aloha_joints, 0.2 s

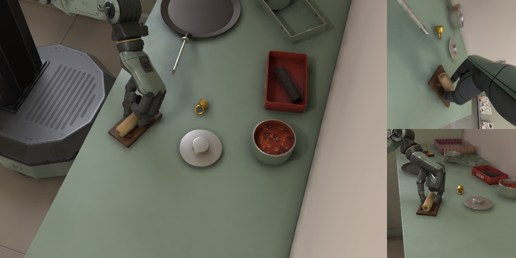R joints 21 19 97 -27 -73 -18, 621 -333 31, -17 -56 -81, 95 -31 2, 13, tips 19 32 149, 21 77 151, 8 53 90, -13 48 80. Torso joints 625. Camera 1009 -949 1122, -19 49 -85, 93 36 0
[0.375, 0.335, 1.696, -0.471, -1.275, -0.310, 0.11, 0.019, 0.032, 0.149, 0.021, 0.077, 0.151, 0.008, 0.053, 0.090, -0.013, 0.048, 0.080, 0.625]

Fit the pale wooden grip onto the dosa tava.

[0.375, 0.335, 1.696, -0.471, -1.275, -0.310, 0.00, 0.021, 0.051, 0.144, 0.024, 0.059, 0.145, 0.008, 0.052, 0.086, -0.013, 0.048, 0.076, 0.625]
